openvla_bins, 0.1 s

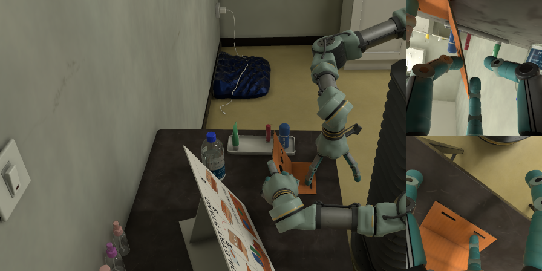R 380 101 1396, 14 71 69, -2 70 -72, 142, tips 0 -82 147, 71 41 147, -71 41 147. L 203 110 1322, 0 -33 94, -64 72 25, 32, tips 0 24 146, 21 -14 147, -21 -10 146. Base. Camera 978, -8 -79 -60

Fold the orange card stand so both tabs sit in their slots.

128 128 128 128 128 128 255 128 128 128 128 128 128 128 128 128 130 127 128 128 121 151 58 128 128 128 128 128 128 128 127 129 128 128 128
